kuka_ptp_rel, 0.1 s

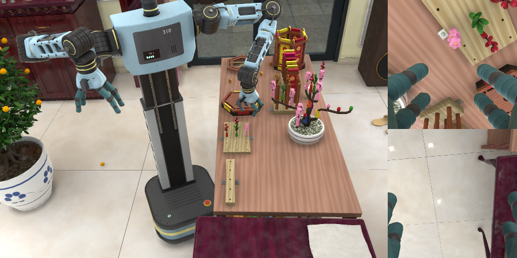R joints 130 56 -107 95 113 -105 -23, 455 -287 570, 0 0 -100, 47 88 0, 112, tips 19 -66 131, 19 66 131, -19 66 131, -19 -66 131. L joints 60 90 -106 133 57 -70 81, 226 357 184, -15 14 -98, -87 -49 7, 50, tips 18 33 131, 19 -33 131, -19 -33 131, -19 33 131. Torso joints 868. Base. Camera 1421 -239 1197, -74 19 -64, 33 94 -9

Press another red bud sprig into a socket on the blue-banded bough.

L: PTP_REL {A1 0.23, A2 -2.95, A3 -4.35, A4 -1.03, A5 -2.95, A6 0.80, A7 9.65}
L: GRIP(50.2)
